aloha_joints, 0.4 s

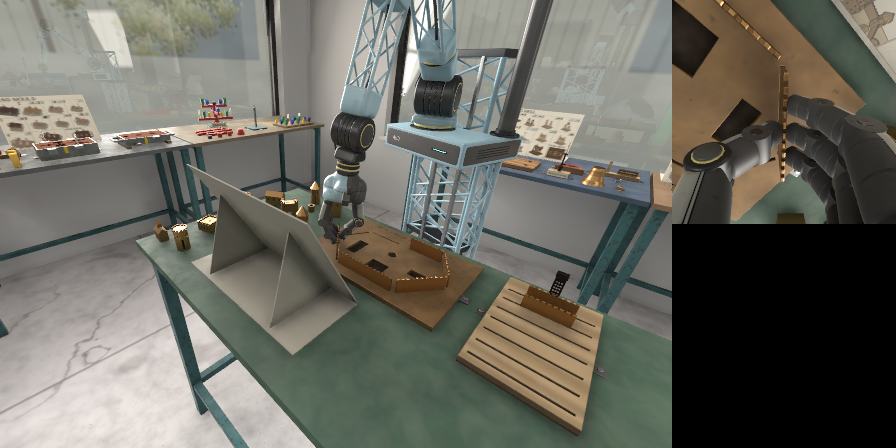R joints -27 37 -8 127 1 13 56, 549 164 65, 7 -5 -100, 82 -57 9, 0, tips 0 -12 176, 30 9 178, 0 10 178, -30 10 178. Torso joints 609. Base. Camera 948 794 483, -46 -75 -47, -86 51 3
[-0.479, 0.644, -0.132, 2.220, 0.014, 0.234, 0.970, 0.00, 0.000, -0.012, 0.176, 0.030, 0.009, 0.178, 0.000, 0.010, 0.178, -0.030, 0.010, 0.178, 0.609, 0.000, 0.000, 0.000]

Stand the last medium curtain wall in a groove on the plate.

[-0.480, 0.660, -0.133, 2.217, 0.021, 0.223, 0.978, 0.00, 0.000, 0.000, 0.170, 0.030, 0.001, 0.174, 0.000, 0.005, 0.176, -0.030, 0.004, 0.175, 0.609, 0.000, 0.000, 0.000]
